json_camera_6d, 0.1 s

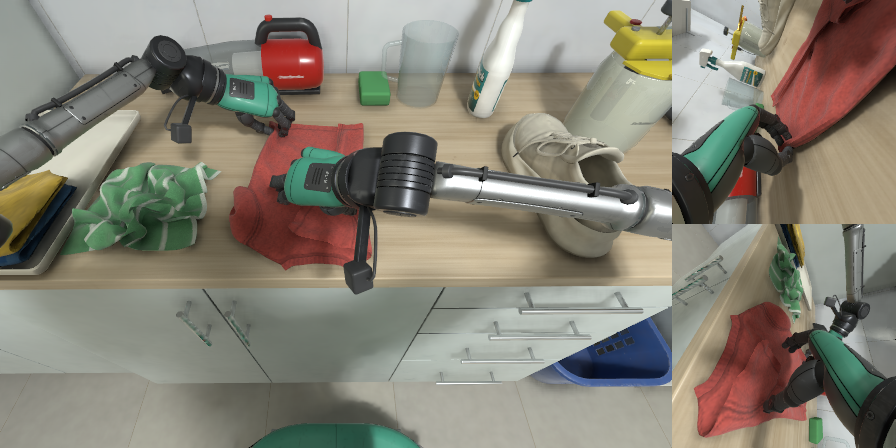R -27 -33 497, 7 11 99, -96 -24 10, 89, tips 15 -5 125, 24 99 126, 7 99 126, -10 40 67, -21 39 60. L -125 -188 644, 14 21 97, -99 9 12, 8, tips 16 -39 121, 23 -62 124, 6 -62 123, -10 -40 64, -21 -39 58. Base. Head 0 46. Camera 1295, 0 -61 -80
{"right": {"position": [-0.027, -0.033, 0.497], "rotation": [-0.252, 0.963, -0.091, -0.965, -0.244, 0.097], "gripper": 0.089, "thumb": [0.015, -0.005, 0.125], "index": [0.024, 0.099, 0.126], "middle": [0.007, 0.099, 0.126], "ring": [-0.010, 0.040, 0.067], "little": [-0.021, 0.039, 0.060]}, "left": {"position": [-0.125, -0.188, 0.644], "rotation": [0.060, 0.974, -0.220, -0.989, 0.088, 0.122], "gripper": 0.008, "thumb": [0.016, -0.039, 0.121], "index": [0.023, -0.062, 0.124], "middle": [0.006, -0.062, 0.123], "ring": [-0.010, -0.040, 0.064], "little": [-0.021, -0.039, 0.058]}, "base": [0.000, 0.000, 0.000], "head": [0.001, 0.801]}

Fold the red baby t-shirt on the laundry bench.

{"right": {"position": [-0.035, -0.037, 0.492], "rotation": [-0.245, 0.966, -0.084, -0.967, -0.237, 0.089], "gripper": 0.085, "thumb": [0.015, -0.003, 0.125], "index": [0.024, 0.097, 0.126], "middle": [0.007, 0.097, 0.126], "ring": [-0.010, 0.039, 0.066], "little": [-0.021, 0.039, 0.060]}, "left": {"position": [-0.123, -0.188, 0.644], "rotation": [0.067, 0.973, -0.222, -0.986, 0.099, 0.136], "gripper": 0.003, "thumb": [0.016, -0.039, 0.121], "index": [0.023, -0.060, 0.124], "middle": [0.006, -0.060, 0.123], "ring": [-0.010, -0.040, 0.061], "little": [-0.020, -0.039, 0.056]}, "base": [0.000, 0.000, 0.000], "head": [0.002, 0.801]}
